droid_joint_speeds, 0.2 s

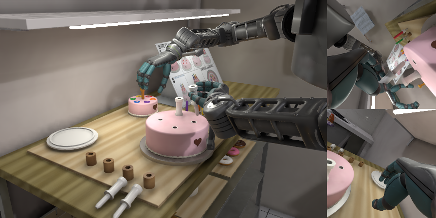R joints 64 58 -72 122 -131 41 -146, 534 -100 1016, 26 23 -94, 73 60 35, 50, tips 15 15 125, 21 79 126, 4 80 125, -12 80 122. L joints 65 72 -93 127 3 33 -30, 398 59 1045, 63 -78 -1, 78 63 0, 14, tips 15 -31 124, 21 -61 125, 4 -59 125, -12 -55 122. Torso joints 355. Base. Camera 467 855 1288, 3 -94 -34, -100 -3 0

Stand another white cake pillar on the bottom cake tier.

[0.00, 0.00, 0.00, 0.00, 0.00, 0.00, 0.00, 0.48, 0.000, 0.000, 0.000, 0.000, 0.000, 0.000, 0.000, 0.000, 0.000, 0.000, 0.000, 0.000, 0.06, 0.03, -0.03, 0.05, -0.25, -0.10, -0.08, 1.00, 0.000, 0.000, 0.000, 0.000, 0.000, 0.000, 0.000, 0.000, 0.000, 0.000, 0.000, 0.000, 0.000, 0.000, 0.000, 0.00]
